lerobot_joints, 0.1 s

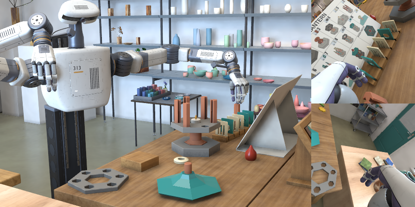R joints 126 69 -91 123 -97 100 -109, 452 -312 320, 0 0 -100, 93 -36 0, 67, tips 15 6 124, 24 88 125, 7 88 126, -10 41 66, -21 39 59. L joints 66 100 -72 71 127 -63 -57, 400 678 123, 0 -1 -100, -94 35 -1, 43, tips 15 -18 124, 24 -76 125, 7 -76 125, -10 -40 66, -21 -39 60. Torso joints 614. Base. Camera 1775 -895 547, -77 60 -21, 62 79 -2
{"right_j1.pos": 126.4, "right_j2.pos": 69.2, "right_j3.pos": -90.9, "right_j4.pos": 123.1, "right_j5.pos": -96.7, "right_j6.pos": 100.1, "right_j7.pos": -109.3, "right_grip.pos": 70, "right_thumb_x.pos": 14.8, "right_thumb_y.pos": 5.7, "right_thumb_z.pos": 124.1, "right_index_x.pos": 23.9, "right_index_y.pos": 88.3, "right_index_z.pos": 125.2, "right_middle_x.pos": 6.5, "right_middle_y.pos": 87.9, "right_middle_z.pos": 125.6, "right_ring_x.pos": -9.5, "right_ring_y.pos": 40.5, "right_ring_z.pos": 65.6, "right_little_x.pos": -20.9, "right_little_y.pos": 38.8, "right_little_z.pos": 59.5, "left_j1.pos": 65.6, "left_j2.pos": 100.2, "left_j3.pos": -71.5, "left_j4.pos": 71.5, "left_j5.pos": 126.8, "left_j6.pos": -63.4, "left_j7.pos": -56.8, "left_grip.pos": 45, "left_thumb_x.pos": 15.2, "left_thumb_y.pos": -17.8, "left_thumb_z.pos": 124.4, "left_index_x.pos": 23.8, "left_index_y.pos": -76.0, "left_index_z.pos": 125.4, "left_middle_x.pos": 6.6, "left_middle_y.pos": -75.9, "left_middle_z.pos": 125.1, "left_ring_x.pos": -9.7, "left_ring_y.pos": -40.1, "left_ring_z.pos": 66.2, "left_little_x.pos": -21.2, "left_little_y.pos": -38.8, "left_little_z.pos": 59.8, "t1.pos": 613.9, "forward.pos": 0.0, "left.pos": 0.0, "turn_left.pos": 0.0}

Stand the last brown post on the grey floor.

{"right_j1.pos": 126.4, "right_j2.pos": 69.2, "right_j3.pos": -90.9, "right_j4.pos": 123.1, "right_j5.pos": -96.7, "right_j6.pos": 100.2, "right_j7.pos": -109.4, "right_grip.pos": 71, "right_thumb_x.pos": 14.9, "right_thumb_y.pos": 5.5, "right_thumb_z.pos": 124.1, "right_index_x.pos": 23.9, "right_index_y.pos": 88.5, "right_index_z.pos": 125.2, "right_middle_x.pos": 6.5, "right_middle_y.pos": 87.9, "right_middle_z.pos": 125.2, "right_ring_x.pos": -9.6, "right_ring_y.pos": 40.6, "right_ring_z.pos": 65.6, "right_little_x.pos": -20.6, "right_little_y.pos": 38.7, "right_little_z.pos": 59.5, "left_j1.pos": 65.5, "left_j2.pos": 99.9, "left_j3.pos": -71.8, "left_j4.pos": 70.3, "left_j5.pos": 127.2, "left_j6.pos": -63.6, "left_j7.pos": -57.9, "left_grip.pos": 45, "left_thumb_x.pos": 15.3, "left_thumb_y.pos": -17.9, "left_thumb_z.pos": 124.4, "left_index_x.pos": 23.8, "left_index_y.pos": -75.4, "left_index_z.pos": 125.5, "left_middle_x.pos": 6.6, "left_middle_y.pos": -75.3, "left_middle_z.pos": 125.1, "left_ring_x.pos": -9.8, "left_ring_y.pos": -40.1, "left_ring_z.pos": 66.0, "left_little_x.pos": -21.4, "left_little_y.pos": -39.3, "left_little_z.pos": 59.5, "t1.pos": 614.0, "forward.pos": 0.0, "left.pos": 0.0, "turn_left.pos": 0.0}
